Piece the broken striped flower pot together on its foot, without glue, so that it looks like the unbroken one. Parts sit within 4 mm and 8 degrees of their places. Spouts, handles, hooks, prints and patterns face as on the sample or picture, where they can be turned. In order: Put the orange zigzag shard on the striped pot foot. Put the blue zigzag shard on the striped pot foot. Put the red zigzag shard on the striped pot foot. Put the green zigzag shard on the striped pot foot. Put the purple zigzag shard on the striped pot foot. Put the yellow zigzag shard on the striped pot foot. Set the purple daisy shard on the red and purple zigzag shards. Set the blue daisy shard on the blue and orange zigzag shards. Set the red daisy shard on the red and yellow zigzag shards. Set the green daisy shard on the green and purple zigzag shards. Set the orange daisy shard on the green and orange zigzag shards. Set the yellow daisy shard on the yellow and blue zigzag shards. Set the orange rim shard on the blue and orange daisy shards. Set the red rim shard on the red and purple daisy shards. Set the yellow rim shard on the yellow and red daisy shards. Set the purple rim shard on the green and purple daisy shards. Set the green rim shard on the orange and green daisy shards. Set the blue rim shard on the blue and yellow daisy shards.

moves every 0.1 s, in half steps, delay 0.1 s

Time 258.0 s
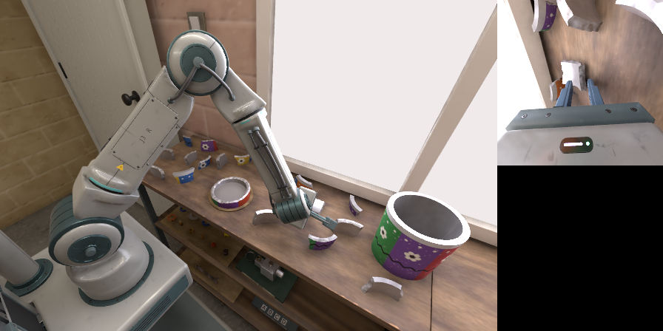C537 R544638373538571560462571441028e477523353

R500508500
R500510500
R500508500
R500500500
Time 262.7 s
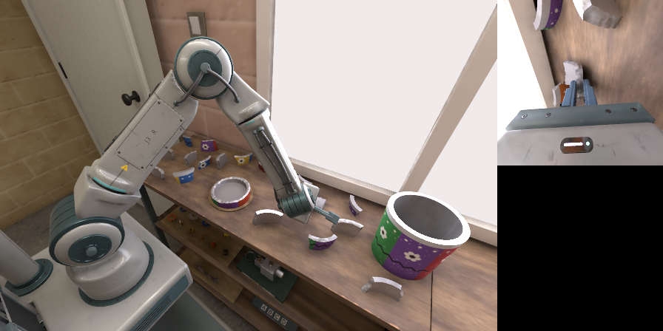C537 R548639379538570560462571441013e478526356

R500480500
R496462501498500499500
R494444502497502497500
R486428502491502496500
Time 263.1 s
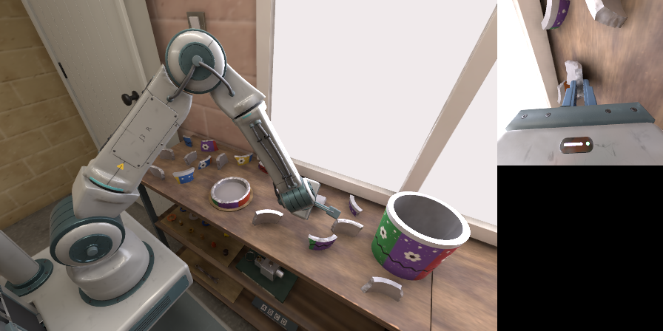C537 R548634379539571559462570440012e475523355

R477420506484504494500
R466428512476506488500
R456446512469510484500
R450470516462512482500
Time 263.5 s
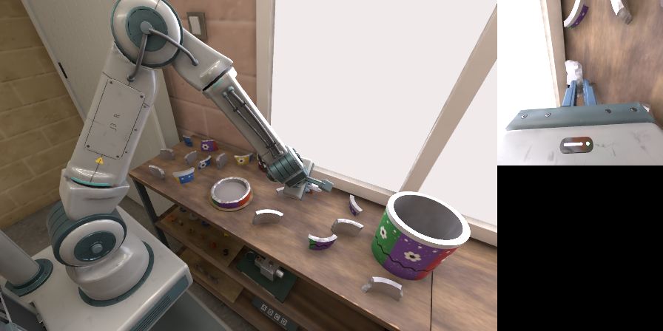C537 R541618380547576544464562430012e454508351

R447488519455512481500
R450502520456512483500
R457508518463510485500
R464508518467508486500
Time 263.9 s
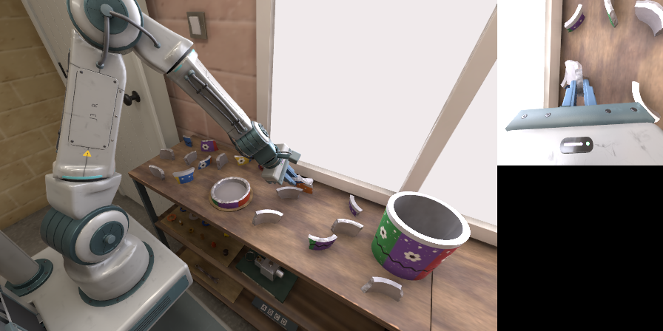C537 R530617384559579516464544417012e437507362

R467506517469508486500
R465508524464510483500
R459512538452514476500
R457516554442516470500e421588605
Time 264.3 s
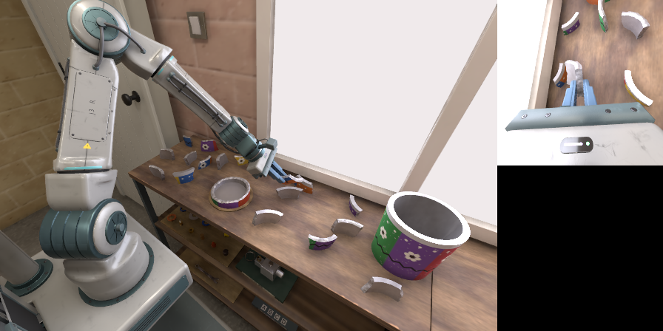C537 R523619389569572490462524411012e421516380

R467522567443516472500e445602600
R483528567452514476500e479604587
R499532556464510483500e500590566
R507530542476506490500e509572547
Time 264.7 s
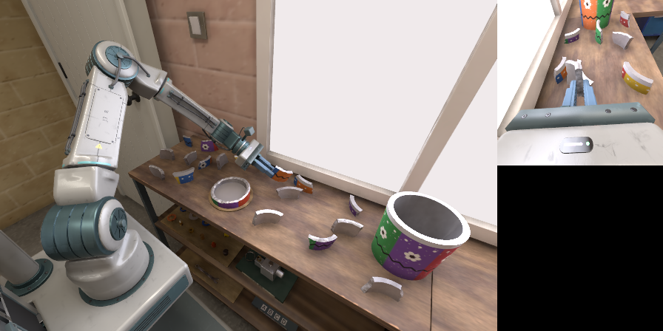C537 R518624403577549460455499411012e414536398

R509524525488504495500
R507516510495500497500
R503508503
hold
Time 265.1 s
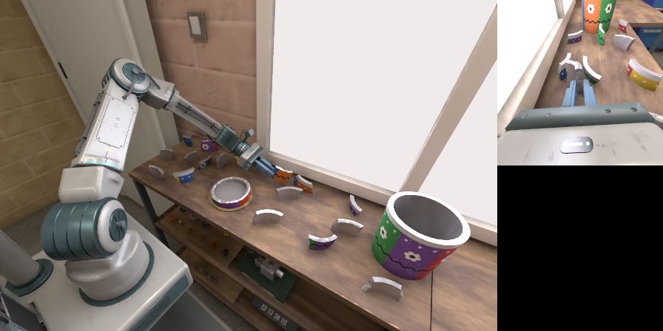C537 R520628407578545456453495412012e415544402

hold
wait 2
R500502500502500499500
R500504500503498497500
R500508500505496496500
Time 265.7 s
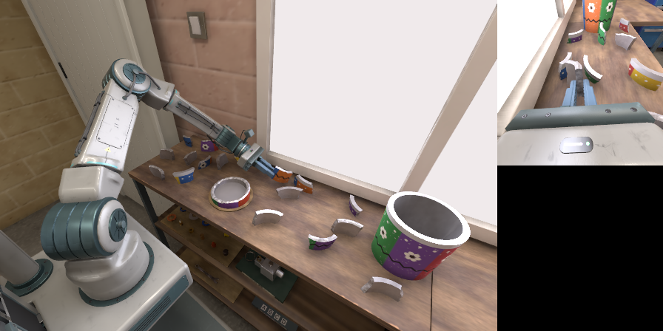C537 R520629407578545457454496412012e415543402

R499510498507496496500
R499510498505496496500
R500508500503498497500
R500506500
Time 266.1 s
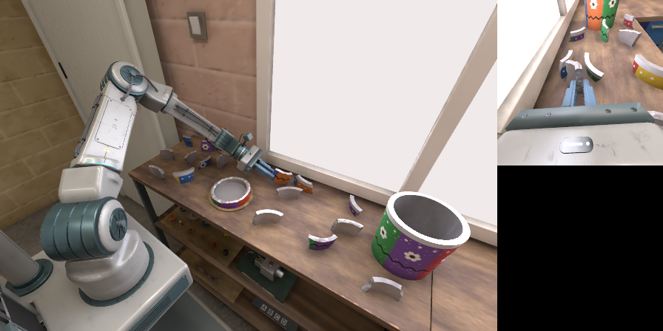C537 R520631407580545461456501410012e413545403

R500502500
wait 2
R500500500
R500504500
R500506500
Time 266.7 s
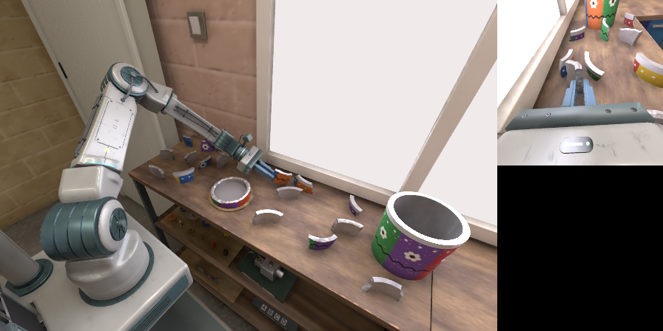C537 R520632407580545461456501410012e413546404

R500508500
R500508500
R500508500
R500500500
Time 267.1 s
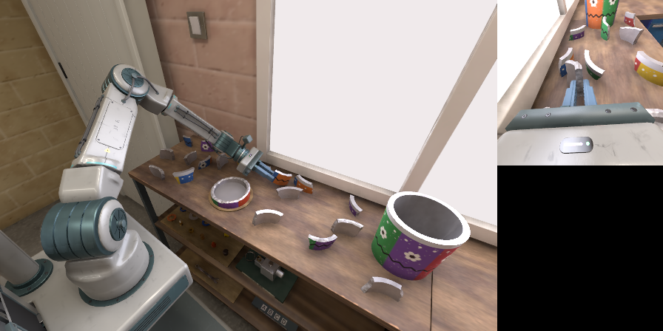C537 R520633407581544461456502410012e412548405

hold
hold
hold
hold
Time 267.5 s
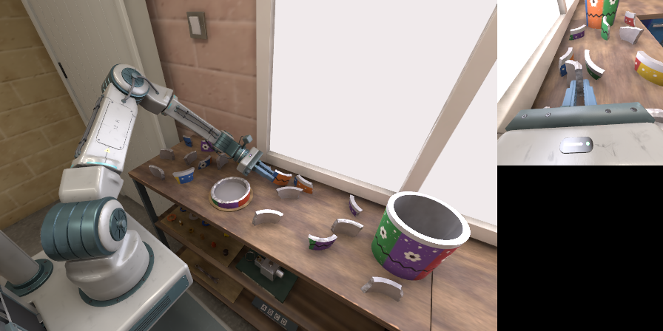C537 R520633407581545461456502410012e413547404

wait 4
R499502498501500504507
R498504501504500507500
R496510501505500511500
R494514502506500515500
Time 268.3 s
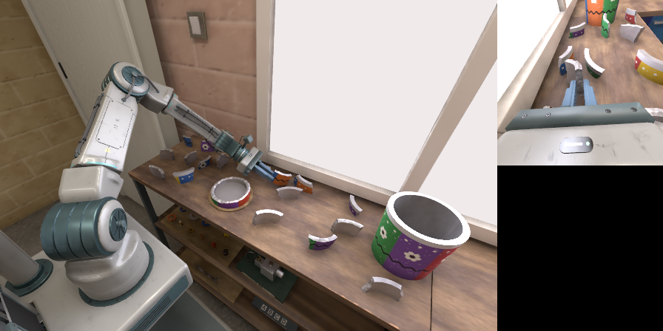C537 R519634407579549463456502410013e415545403

R491518505509498518500
R489520505510500522500
R489522505511500524500
R491520505510500522500
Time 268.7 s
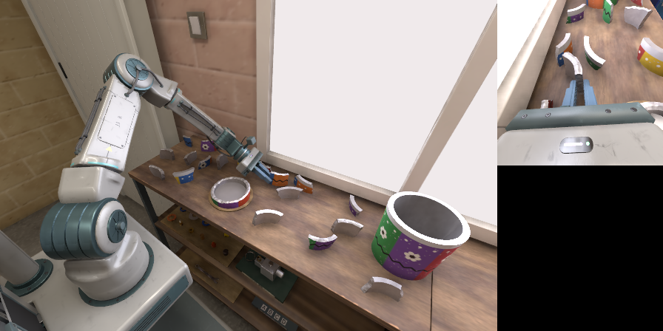C537 R517638408571562467456502410013e421538399

R493518504509500518500
R497516503506500515500
R498512501505500511500
R498506499504500507500
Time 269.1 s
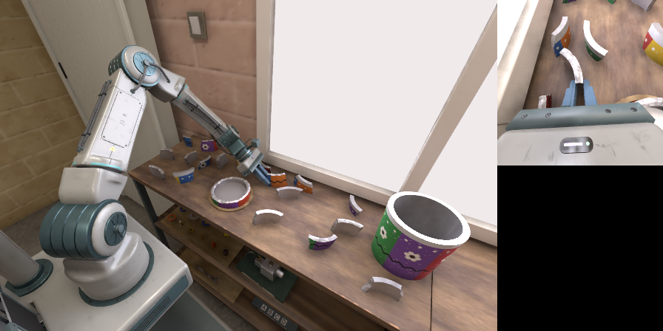C537 R516640409564571470456502410013e428534396

R498506499
hold
hold
R499504498501500502518
R499502498
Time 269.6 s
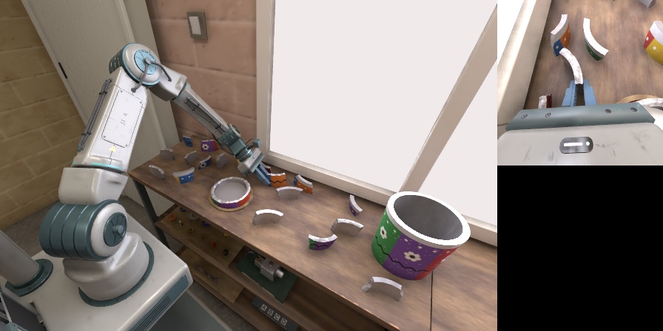C537 R516640409563572471457502410015e428533395

hold
hold
hold
hold
R500492500
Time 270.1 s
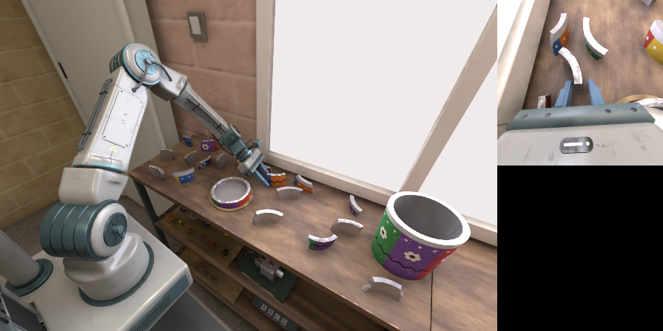C537 R516641409563572471457502410031e429533395

R498484501
R496474501
R495464504
R492458502
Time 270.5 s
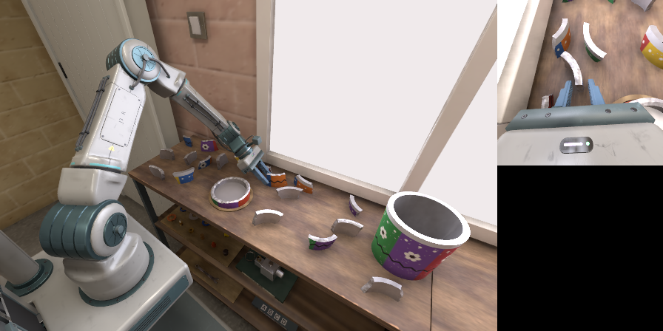C537 R515635409563572471456502410031e428529392

R494458502
R496468501
R499480502
hold
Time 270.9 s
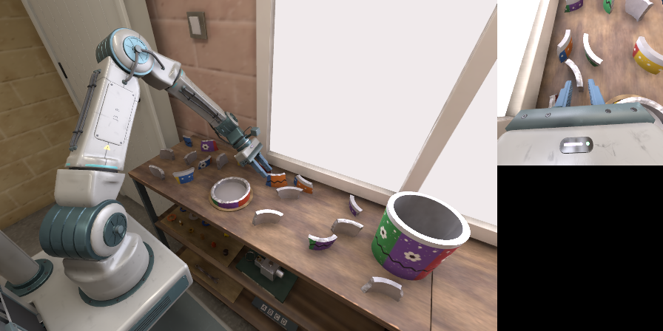C537 R514629409563572472457502410031e428525388

R498498501
hold
hold
hold
R501490502
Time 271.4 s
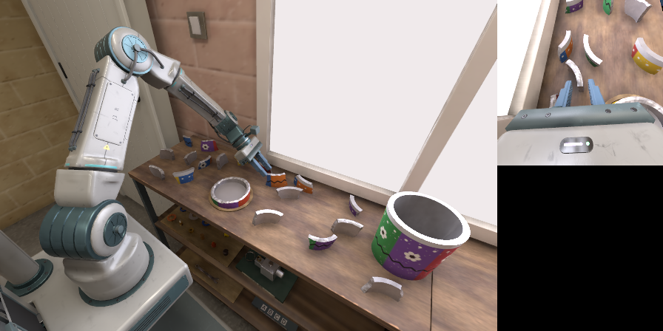C537 R514628409563572471456502410031e428524388

R502466508
R504430515
R505396517
R506370513
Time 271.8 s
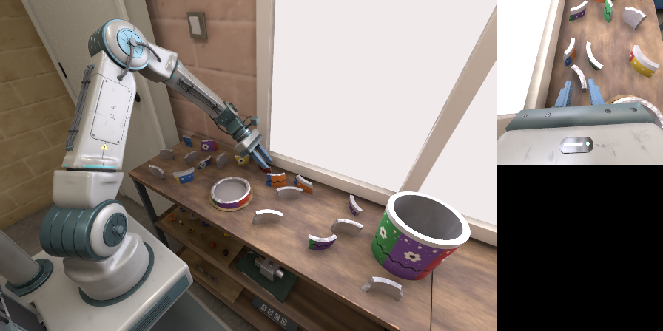C537 R515615412563572472457502410031e428518381

R504354505e507440421
R501350496e506444417
R498362486e500454425
R495390483e496468441
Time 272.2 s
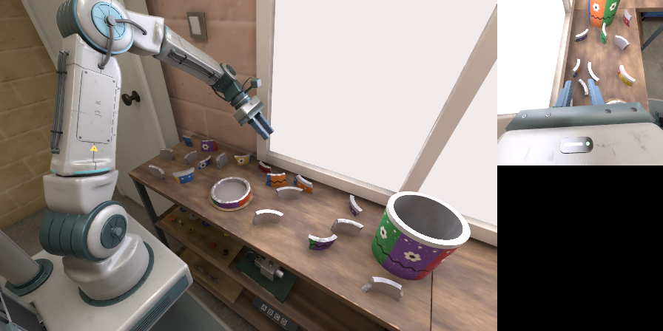C537 R515587412563572472457503410031e429508368

R494428487
R498468492
R500492500
hold
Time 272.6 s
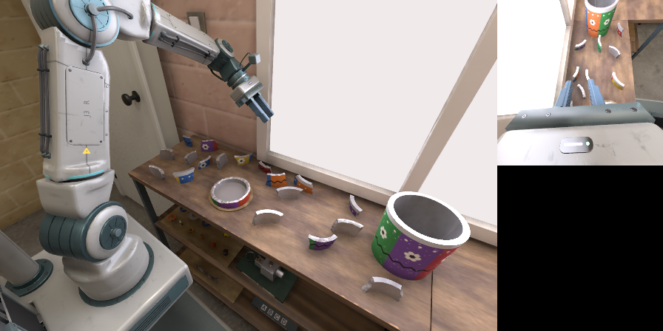C537 R514574409563572471456502410031e428503359

hold
hold
R502500499
R508500498502500499500
R515498496505498496500
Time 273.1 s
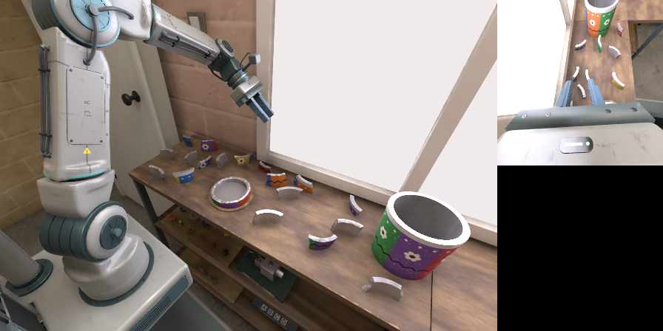C537 R515574409563572472456503410031e429504359

R524496495509498493500
R532492495514496490500
R540492495517496487500
R543490492519494484500
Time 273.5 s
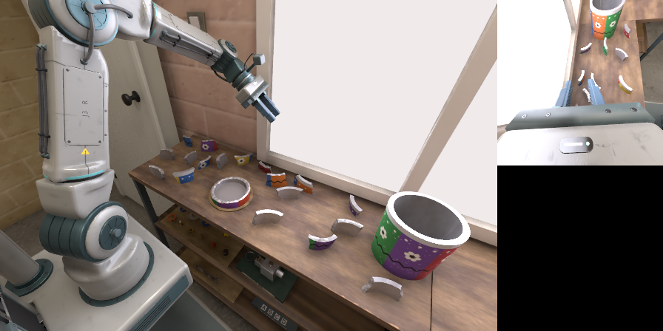C537 R521573408569570480459514410031e429502356

R546488493521492486500e508488469
R548486493525490485500e510486462
R549486490529488486500
R542486493532484487500
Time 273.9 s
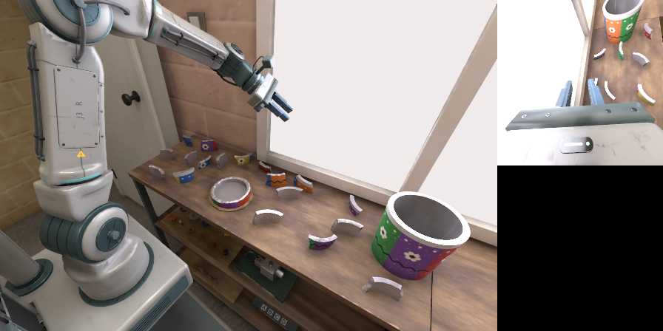C537 R530571407576565494466531411031e431500351

R533486493533482491500
R525488491534480495500
R512490499536476496500e499488451
R494488514538472502500e497488451
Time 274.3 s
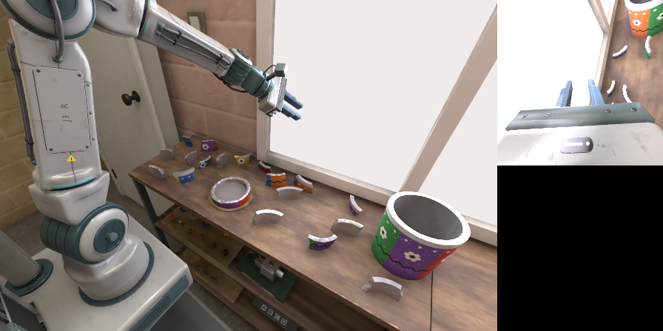C537 R536568406579559520481553418031e430498343

R471484543541466507500e494492462
R443478580541460513500
R419480604534456519500
R405480607528458525500
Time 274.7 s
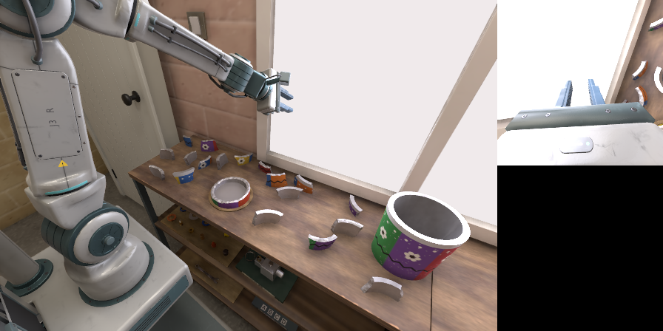C537 R526564420562552559497577436031e429496334

R393490600519460532500
R384502584508462537500
R381510564499464540500
R383518541489468543500
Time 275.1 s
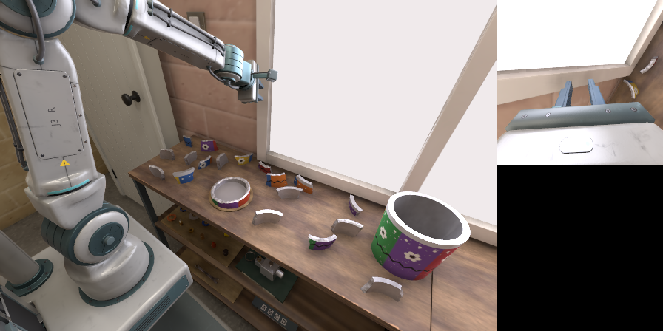C537 R502564438528559576493580440031e428496336

R387526519480474541500
R396530500471482537500e503500503
R408532484466488534500e504500501
R427532468461496530500e501500504
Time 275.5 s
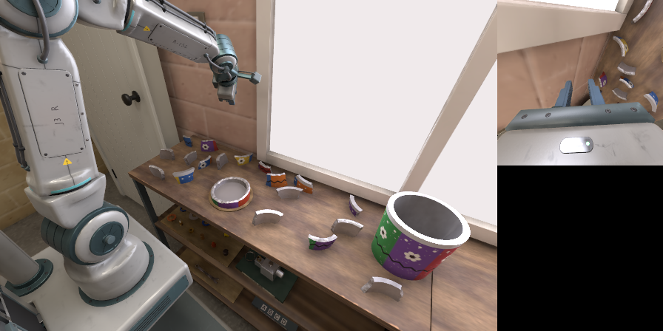C537 R480570438499576564483563425031e428496336

R441530458456500522500e500502506
R454526453455504517500
R469520446458510512500
R479514448458512505500
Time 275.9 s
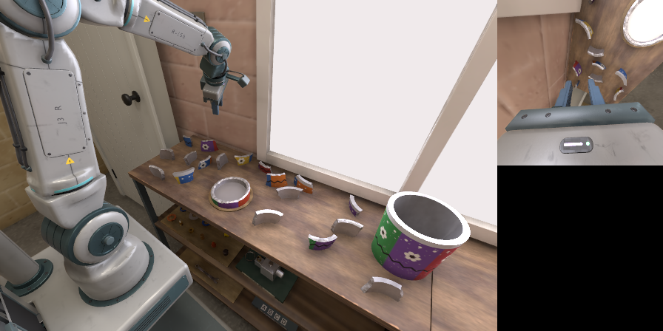C537 R469576429490592538473534410031e428496338

R490510449461514501500
R497506453464516498500
R500502456469514494500e504500499
R502498462475514492500
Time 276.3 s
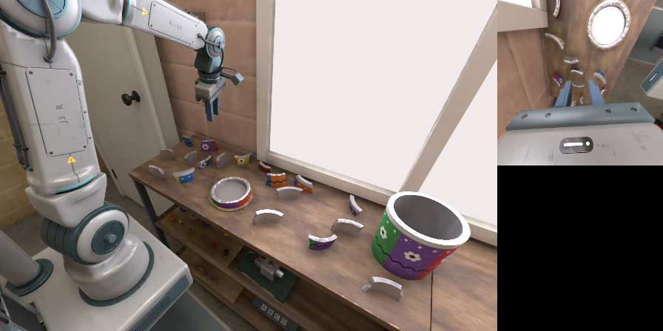C537 R468577419493599516464512407031e427496339

R506496469479512493500
R504496478484510494500
R506498484488508495500
R503498489493504498500
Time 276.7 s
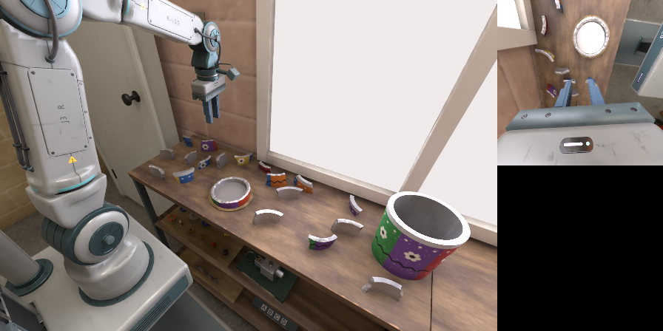C537 R469577413500600502456501410031e427496338

R501498496496502499500
hold
hold
R504504499500490500508
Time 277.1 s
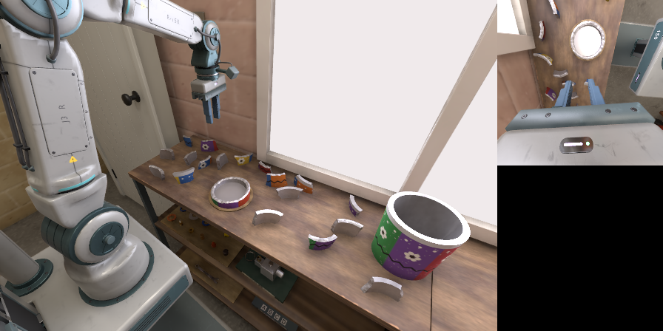C537 R469576412500600500455500411031e427496339

R508510500500480500500
R516516498500468500500
R524522497502454499500
R532528495502440499500
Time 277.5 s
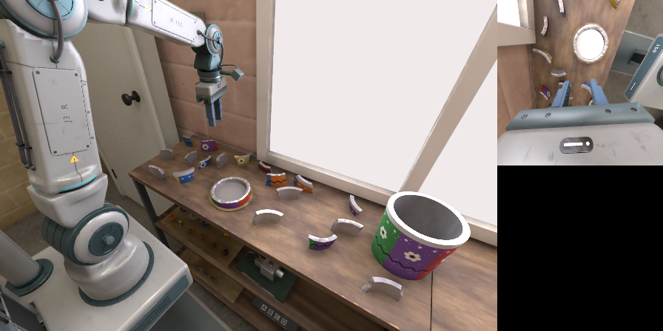C537 R472579412500600500472500404039e428497340

R536532496500430500500
R539534498499426498500
R539536498499424498500
R538536496500422500500
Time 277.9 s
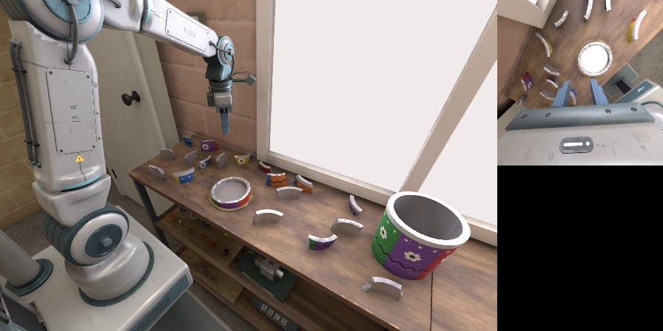C537 R480587411501600500530499404039e433498344

R540536495500422500500
R540534495499424498500
R538534496499424498500
R538536496498422501500
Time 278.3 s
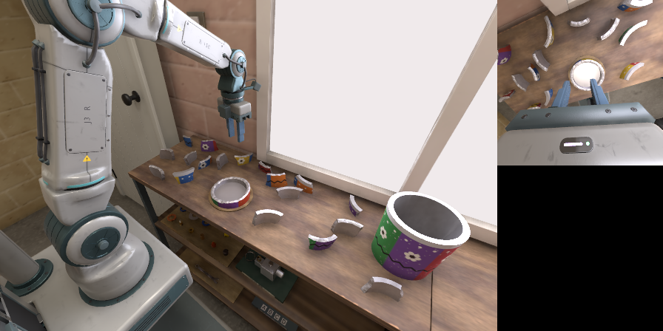C537 R489594410502600500576498435039e439501347

R539536498498422501500
R538536496498422499500
R538534496499422498500
R538534496500424500500
